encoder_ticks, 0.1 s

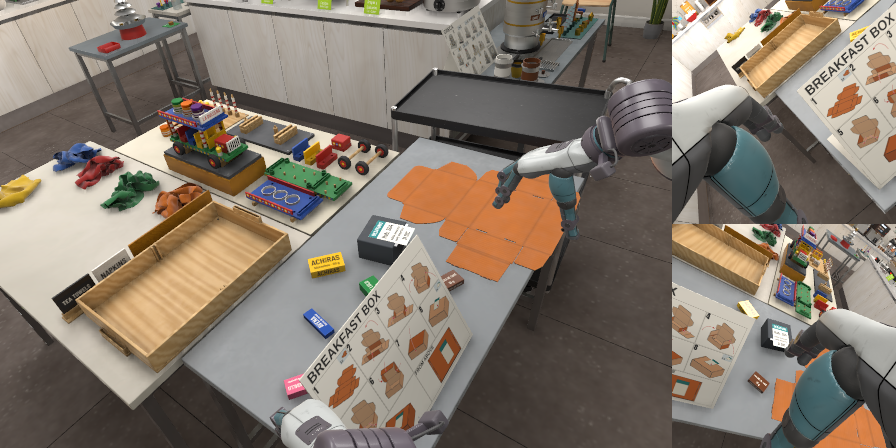R joints 106 52 -54 113 -117 97 -130, 728 -227 386, 0 0 -100, 100 0 0, 119, tips 21 -14 152, 30 130 154, 6 130 155. L joints 73 53 -21 120 53 -100 37, 687 326 300, 0 0 -100, -100 0 0, 119, tips 22 14 152, 30 -130 154, 6 -130 154. Torso joints 439. Base. Camera 427 441 959, 62 -45 -64, -65 -75 -11
3253,2635,1438,3335,713,3147,575,119,21,-14,152,30,130,154,6,130,155,2878,2649,1806,3413,2653,912,2464,119,22,14,152,30,-130,154,6,-130,154,439,0,0,2048

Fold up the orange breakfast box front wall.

3252,2637,1439,3335,714,3146,574,119,21,-14,152,30,130,154,6,130,155,2879,2648,1804,3414,2652,910,2465,119,22,14,152,30,-130,154,6,-130,154,439,3,-15,2049
